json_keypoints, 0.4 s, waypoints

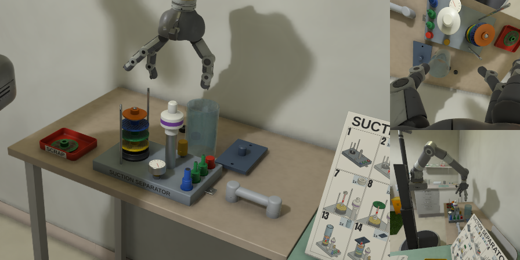R 525 -323 241, -1 3 -100, 3 100 2, 115, tips 0 -72 176, 30 125 157, 0 66 178, -30 125 157. Base. Camera -741 -644 782, 86 18 -47, 24 -97 6
{"arm": {"points": [526.0, -326.2, 360.7, 523.1, -390.6, 239.1, 527.1, -255.8, 242.5], "thumb": [0.0, -72.4, 176.4], "index": [30.3, 124.6, 156.7], "middle": [0.0, 65.9, 178.1], "ring": [-30.3, 124.9, 156.8]}, "base": [0.0, 0.0, 0.000]}

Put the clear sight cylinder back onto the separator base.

{"arm": {"points": [568.6, -374.5, 325.8, 555.8, -435.3, 205.7, 581.3, -313.4, 205.9], "thumb": [0.0, -67.8, 176.6], "index": [30.3, 123.6, 157.7], "middle": [0.0, 59.7, 178.1], "ring": [-30.3, 124.5, 157.1]}, "base": [-0.2, 0.0, 0.000]}
